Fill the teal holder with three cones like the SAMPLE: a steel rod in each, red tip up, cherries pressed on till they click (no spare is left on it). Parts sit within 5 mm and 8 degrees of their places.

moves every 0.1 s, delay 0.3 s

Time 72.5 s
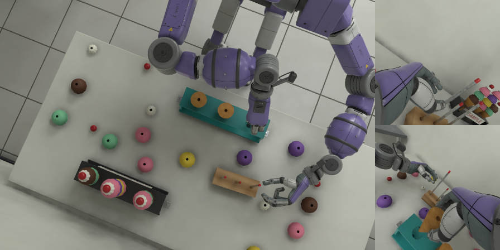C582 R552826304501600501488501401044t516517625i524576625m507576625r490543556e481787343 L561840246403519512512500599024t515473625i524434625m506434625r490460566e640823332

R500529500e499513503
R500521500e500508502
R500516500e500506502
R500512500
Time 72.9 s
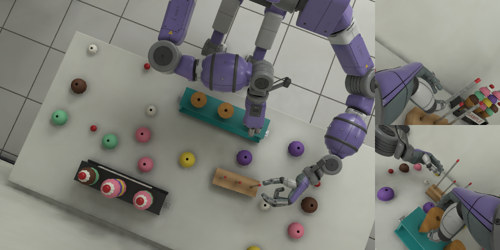C582 R552840304501600503488503401044t516517625i524576625m507576625r490543556e480796344 L561840246403519512512500599024t515473625i524434625m506434625r490460566e640823332

R500510500
R500507500
hold
hold
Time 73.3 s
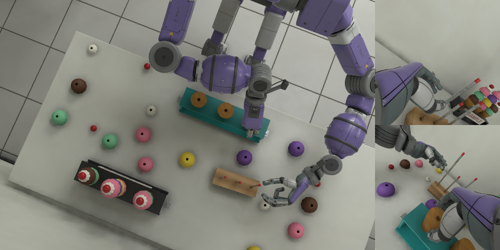C582 R552847304501600502488503401044t516517625i524576625m507576625r490543556e480798345 L561840246403519512512500599024t515473625i524434625m506434625r490460566e639823332

Rt500512498m500495498
hold
Lt500504501i500494502m500503498
Lt500516502i498482503m499516486
Lt500527501i495471501m499523467
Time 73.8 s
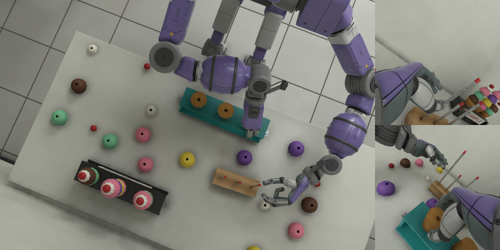C582 R552848304501600502488503401044t516517625i524576625m507576625r490543556e480799345 L561840246403519512512500599024t515473625i524434625m506434625r490460566e639823332

Lt500531499i494472498m500518456
Li495478495m501507469
Lt500514497i496489497m501501486
Lm500500495
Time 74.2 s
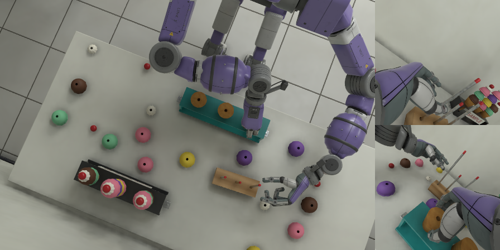C582 R552848304501600502488503401044t515517624i524576625m507576624r490543556e480799345 L561840246403519512512500599039t515487627i522416629m505450610r490460566e639823332

Lm500499496
Rt501510498i499494499 Lt500497501i499505501m500499496
Rt500504500i500498500m500498500 Lt500490501i499511501m500499498
Rt500499500i500501500m500501500 Lt500486501i500516498
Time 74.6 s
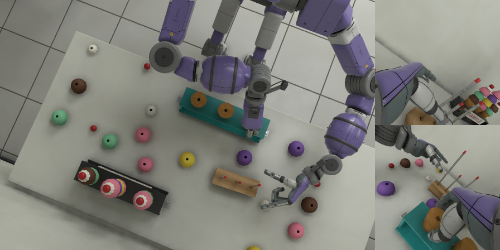C582 R552848304501600502488503401044t515517624i524576625m507576624r490543556e480799345 L561840246403519512512500599069t515510624i516396624m506458578r490460566e639823332

Rt500499500 Lt500488499i500513494
Rt500499500i500502500m500502500 Lt500491494i500512486
Rt500498500i500502500m500502500 Lt500491488i501511485
Rt500496500i500505500m500505500 Lt500489484i501511490
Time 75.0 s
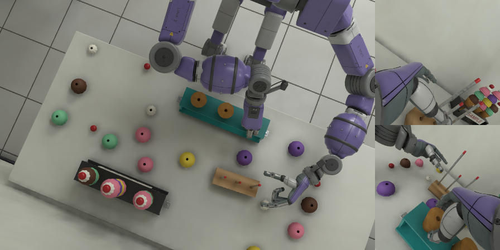C582 R552848304501600502488503401046t515515625i524576626m507576625r490543556e480799345 L561840246403519512512500599055t515502625i515407625m506456574r490460566e639823332

Rt500493500i500508500m500508500r500498505 Lt501490487i502510496
Rr500499505 Lt501488493i501509499
Rt500497500r500499505 Lt501490497
Rr500499505 Lt500496500i500504500
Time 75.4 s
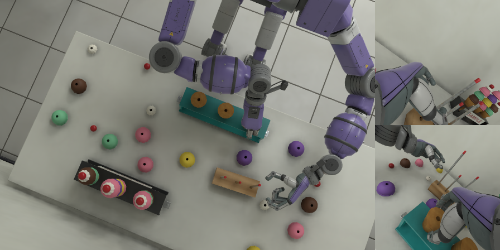C582 R552848304501600502488503401051t515513624i524579626m507579625r490543556e480799345 L561840246403519512512500599033t516488614i516423609m506456574r490460566e639823332

Rm500500501r500499505 Lt500499500
Rr500499504
Lt501497500
Lt500500499i500501499
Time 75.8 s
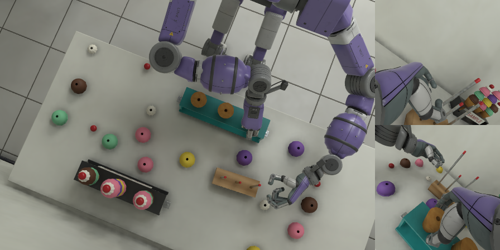C582 R552848304501600502488503401063t515508624i524586626m507586625r490541562e480799345 L561840246403519512512500599017t517476606i517432608m506456574r490460566e639823332

Lt500497499i500504499m500500499r500500498
R500499500 Lt500498500i500501500m501500500r501500500
R499488500 L500506500500500498500t500498500i500502500m500500499r500500499
R497475500500500499500t500499500i500501500m500502500 L501512500499500495500i500498500m500500501r500500501
R485470499500501497500 L501511500
